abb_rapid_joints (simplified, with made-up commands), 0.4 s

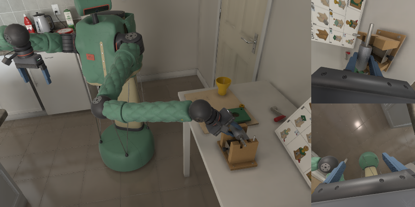R joints 113 29 -87 104 -68 98 -103, 684 1 360, 0 0 -100, 0 -100 0, 110. L joints 77 -3 76 90 79 60 123, 644 879 151, -29 70 -65, 24 -61 -76, 33. Torso joints 600. Base. Camera 1396 777 824, -77 -25 -58, -25 97 -8
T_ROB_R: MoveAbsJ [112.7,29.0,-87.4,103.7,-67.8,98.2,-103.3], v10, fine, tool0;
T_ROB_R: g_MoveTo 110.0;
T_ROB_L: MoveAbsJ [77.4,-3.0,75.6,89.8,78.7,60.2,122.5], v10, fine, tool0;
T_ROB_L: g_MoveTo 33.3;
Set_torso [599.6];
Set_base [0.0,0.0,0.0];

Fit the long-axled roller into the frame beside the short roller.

T_ROB_R: MoveAbsJ [112.7,29.0,-87.3,103.6,-67.8,98.2,-103.3], v10, fine, tool0;
T_ROB_L: MoveAbsJ [76.9,-3.1,75.6,89.7,78.8,59.7,123.0], v10, fine, tool0;
T_ROB_L: g_MoveTo 20.3;
Set_base [0.1,-0.1,0.0];
